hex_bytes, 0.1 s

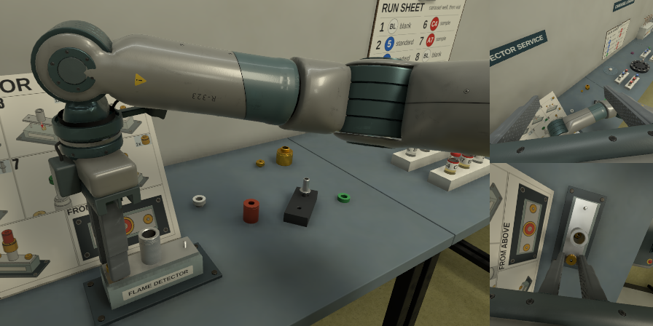R -162 339 364, 0 100 0, 62 0 -79, 28. L -98 -188 319, 13 55 82, 99 -6 -12, 128. Camera 402, 1 46 89, 100 -3 0

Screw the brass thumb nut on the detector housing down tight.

7FE8008057FF800556C8B800800800800800800000
